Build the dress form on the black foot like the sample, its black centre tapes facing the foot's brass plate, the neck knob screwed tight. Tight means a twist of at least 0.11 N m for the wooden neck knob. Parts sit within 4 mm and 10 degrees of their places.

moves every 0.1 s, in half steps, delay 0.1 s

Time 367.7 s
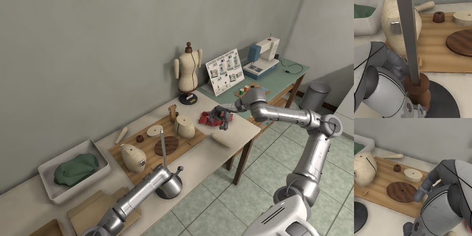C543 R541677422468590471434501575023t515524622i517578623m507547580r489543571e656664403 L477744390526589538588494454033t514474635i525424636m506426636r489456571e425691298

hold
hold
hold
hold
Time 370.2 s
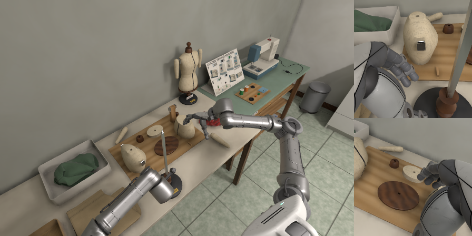C543 R515705439477594477432501573104t507473626i525628624m506630624r488630620e630685421 L468725377526589538588495452053t513483634i525414636m507415636r489456571e419680283

R431568538508498493500t500497499m500501500 L453436436499510502500i500498500m500498500
R434568537507498495500 L448438433499512502500t500501500i500501500
R434568537507500495500t500499499 L448438433499514502500
R433568539509500496500 L449438431499514502500
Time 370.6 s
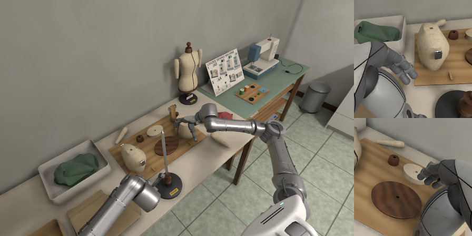C543 R501719447482596481430501572104t507473626i525629624m506630624r488630620e615694425 L458712364527589536584496446061t512488634i525410635m507411636r489456571e416672263

R433568539509498496500e426532503 L449438431501514503500
R435570540507498495500 L450438434501514503500
R437568541507498495500 L450438434500514500500
R437568541507498495500 L450440434499512502500
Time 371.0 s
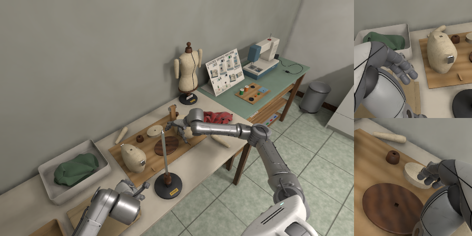C543 R487734455486598485429501571104t507472625i525629624m506630624r488630620e600701425 L448699350529590533578498438060t512487634i525411635m507411636r489456571e418667241

R438566539509500496500 L450438434499512502500
R449566531508500498500 L450438434501514503500
R468566521505500498500 L451440435501514503500
R485558510 L456444439499512502500
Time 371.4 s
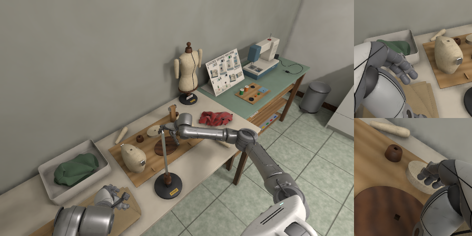C543 R475748463490599488428501570104t507472625i525629624m506630624r488630620e585707423 L437687336530590531572499431060t512487634i525411635m507411636r489456571e423664222

R497550505 L463450448499510502500
R504534502 L469458456499510502500
R503514499502500501500 L475466466
R503502499 L484478475500504500500
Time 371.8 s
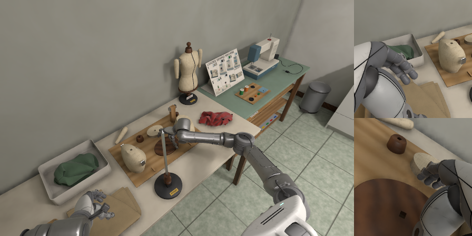C543 R474757464490599489428500570104t507472625i525629624m506630624r488630620e582712422 L429677326531591528567500426060t512487634i525411635m507411636r489456571e429661211

L495488488
hold
hold
hold
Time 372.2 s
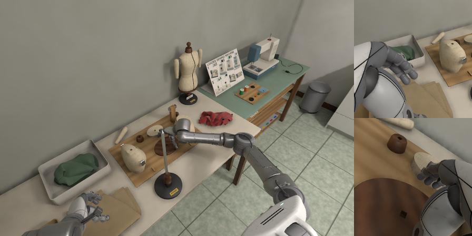C543 R474757464490599490428500570104t507472625i525629624m506630624r488630620e582712422 L427675324532591528566500425060t512487634i525411635m507411636r489456571e430660209

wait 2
L506498501
hold
R504498502
hold
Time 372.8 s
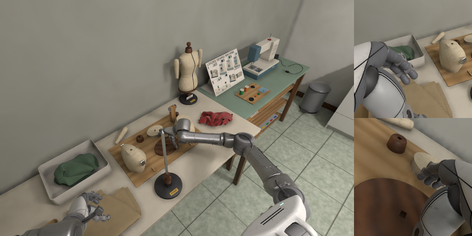C543 R474757464490599490428500570104t507472625i525629624m506630624r488630620e582712422 L427675324532591528566500425060t512487634i525411635m507411636r489456571e430661209

R503496499
R503500499
R504512497502500501500
R505524498504502502500
R504528497
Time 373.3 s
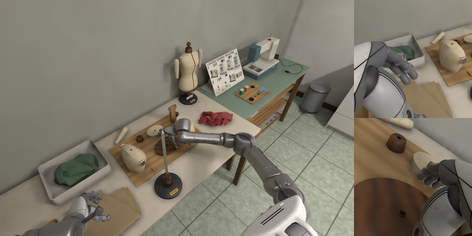C543 R474758464490599490428500570104t507472625i525629624m506630624r488630620e582713421 L427675324532591528566500425060t512487634i525411635m507411636r489456571e430661209

R503524499
R503516499
hold
hold
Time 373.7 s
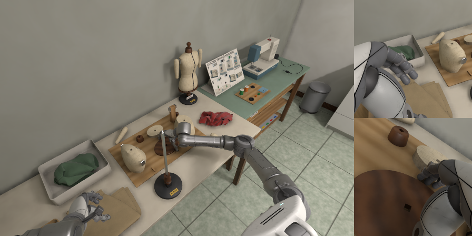C543 R474763464489599491429498570104t507471624i525629624m506630624r488630620e583716421 L427675324532591528566500425060t512487634i525411635m507411636r489456571e430661209

Ri500498501m500498501r500498501
Rt501505502i500494504m500495504r500495504
Rt501509503i500491506m500492506r500491506
Rt501511504i500493505m500495503r500495504
Rt500501500i500502498m500493503r500495503
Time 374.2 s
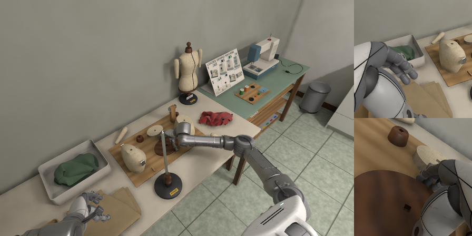C543 R474763464489599491429498570104t507475626i525625627m506627627r489625624e583716421 L427675324532591528566500425060t512487634i525411635m507411636r489456571e430661209

Rt499493497m500493504r500496503
hold
Rt500499500i500499501m500499500r500499501
Rt500519507i500491504m500494500
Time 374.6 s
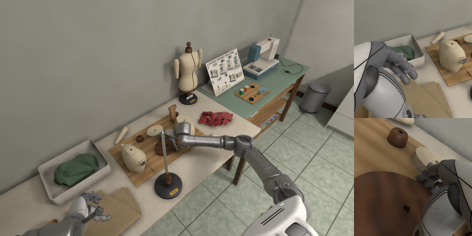C543 R474762464488599492429497570104t506471624i525627625m506624630r489620628e583716421 L427675324532591528566500425060t512487634i525411635m507411636r489456571e430661209

Rt500535510i499482506m500489501
Rt500545508i499478506m500486502
Rt499541507r500498500
Rt499540507i499477506m500485503r500493502
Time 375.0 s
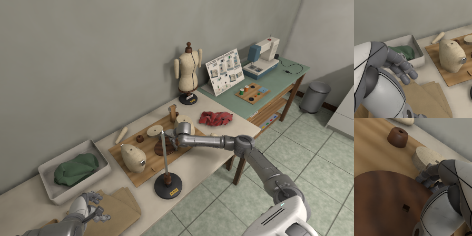C543 R475762464489599492429498570104t508480628i525623627m507623629r489620628e583716421 L428675324532591528566500425060t512487634i525411635m507411636r489456571e430661209

Rt499540506r500490503 L502500501
Rt499540506r501491502
Rt498540506r501493502
Rt498540507r501493502
Ri500499500r501492502
Ri501515492
Ri502516491
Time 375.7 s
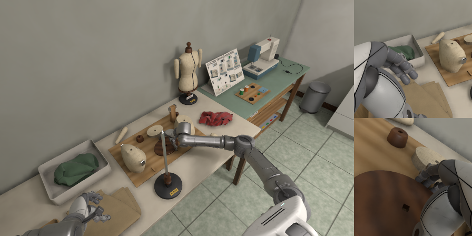C543 R475762464489599492429498571104t508480628i526625627m507623630r488619628e583716421 L427676324532591528566500425060t512487634i525411635m507411636r489456571e430661209

Rt505537507i502516490m500483502
Ri501505497r501490503
Ri500498502r501489503
hold
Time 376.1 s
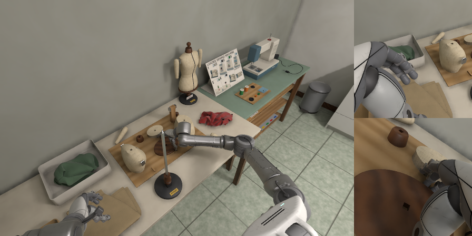C543 R475762464489599491429499570104t508482629i527641617m507624629r488621628e582716421 L427676324532591528566500425060t512487634i525411635m507411636r489456571e430661209

hold
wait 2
R502500501
R502494501e499492502
R502488501
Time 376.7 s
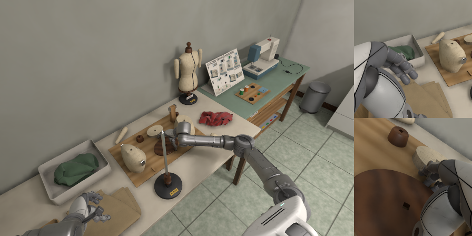C543 R474762464490599491429499570104t508483629i527638620m507625629r488621627e582716421 L427676324532591528566500425060t512487634i525411635m507411636r489456571e430661209

R503476499
R504456497
R502436496
R503420495
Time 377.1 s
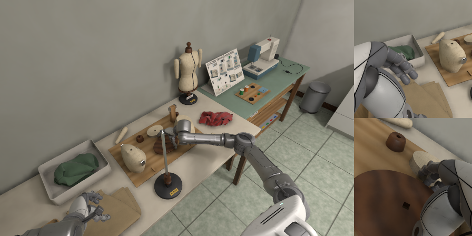C543 R475757464489599491429498570104t508484629i527638620m507626628r488622627e583713422 L427676324532591528566500425060t512487634i525411635m507411636r489456571e430661209

R503410490
R504402484499502502500
R505398473e500450509
R506394469499504502500e498446508
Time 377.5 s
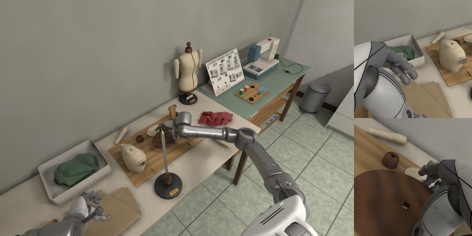C543 R475739462488599491430498571104t508484629i527638620m507626628r488622627e584705423 L427676324532591528566500425060t512487634i525411635m507411636r489456571e430661209

R505394466e494444506
R506394464
R508396465497504501500
R505396466
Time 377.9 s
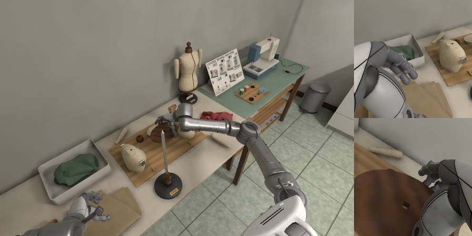C543 R475717455488599491431498572104t508484629i527638620m507626628r488622627e585694425 L427676324532591528566500425060t512487634i525411635m507411636r489456571e430661209

R507396467499504502500
R506394464
R508394465500504500500
R505394466498504499500
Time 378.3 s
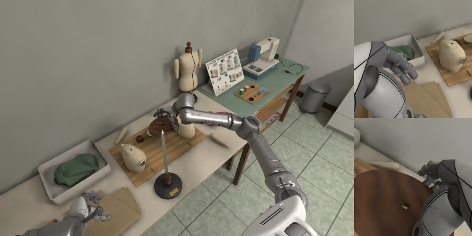C543 R476696448486599491433497574104t508484629i527638620m507626628r488622627e583684425 L427676324532591528566500425060t512487634i525411635m507411636r489456571e430661209

R505394466e483438489
R507396467499502502500
R509394466499504502500
R508396465499504502500
